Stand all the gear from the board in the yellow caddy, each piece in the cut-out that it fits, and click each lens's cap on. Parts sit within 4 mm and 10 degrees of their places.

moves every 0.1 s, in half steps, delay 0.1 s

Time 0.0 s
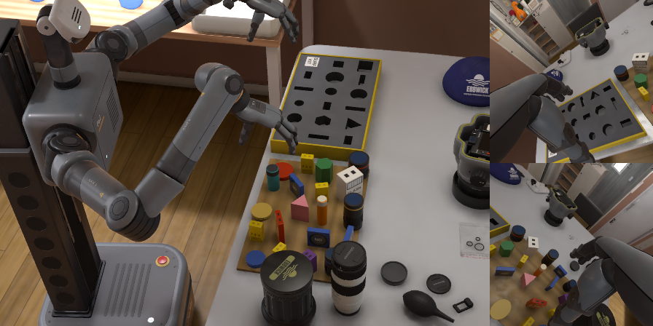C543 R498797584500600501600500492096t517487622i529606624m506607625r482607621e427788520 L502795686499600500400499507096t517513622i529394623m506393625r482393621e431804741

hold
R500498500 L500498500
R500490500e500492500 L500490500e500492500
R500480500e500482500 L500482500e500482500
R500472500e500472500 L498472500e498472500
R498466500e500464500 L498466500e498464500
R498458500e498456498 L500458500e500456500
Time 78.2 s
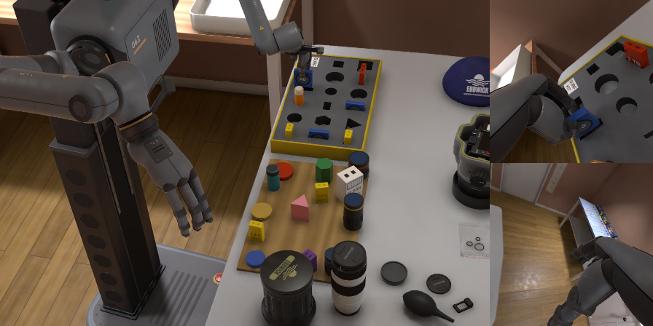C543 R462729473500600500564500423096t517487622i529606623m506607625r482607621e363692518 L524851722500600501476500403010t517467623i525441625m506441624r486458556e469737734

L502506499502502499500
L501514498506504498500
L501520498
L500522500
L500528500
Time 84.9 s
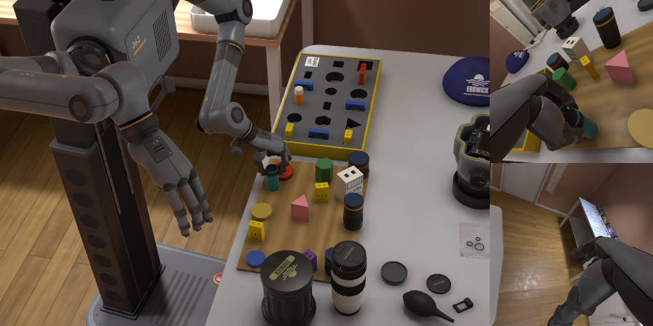C543 R463729473500600500564500423096t517487622i529606623m506607625r482607621e363692518 L498860624499600499401499483028t517478623i525433625m506433625r487460565e476783705

L501478502i499509498m500508498r500500497e509490504
L503460510t501484497r500500497
L515450533r500500497
L528446557
L540448578t501484496r500499497e504422567
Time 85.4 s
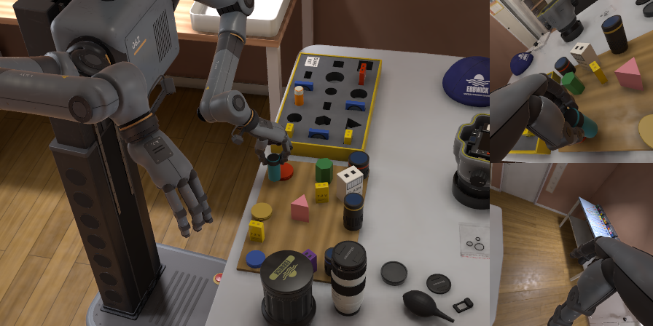C543 R463729473500600500564500423096t517487622i529606623m506607625r482607621e363692518 L500851628499600499401499483027t517477624i525433625m506433625r487460561e478779709

L545454589e502404570
L548456593e495394566
L546458593r500499498e489390557
L547464595e484388548
L547474597e481392536
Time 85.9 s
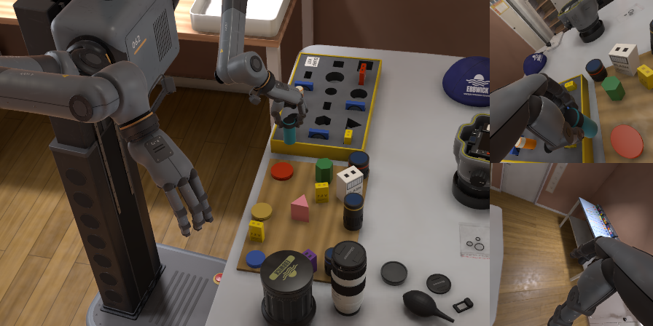C543 R463729473500600500564500423096t517487622i529606623m506607625r482607621e363692518 L512839652499600499401499483027t516477623i525433625m506433625r487458557e477753727

L550488598e483406521
L552500600502500499500
L553510602
L550514600
L550514600
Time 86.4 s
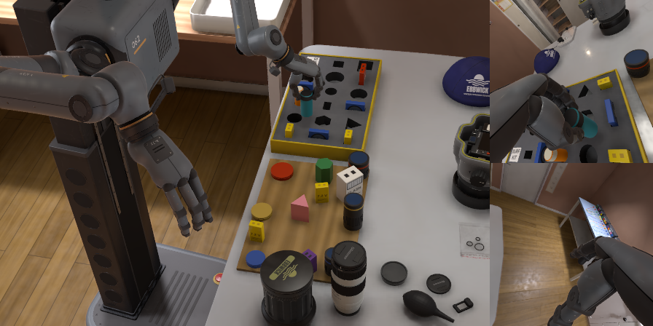C543 R463729473500600500564500423096t517487622i529606623m506607625r482607621e363692518 L524838676499600500401499483027t516477623i525433625m506433625r487458557e472730733

L550514598
L550516598
L550516598
L546516591
L538516579
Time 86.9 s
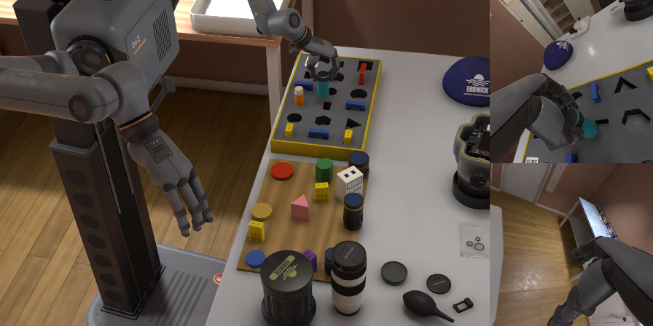C543 R463729473500600500564500423096t517487622i529606623m506607625r482607621e363692518 L539843706499600500401499483027t516477623i525433625m506433625r487458557e470724734

L527520555
L515522533
L506514515
hold
hold
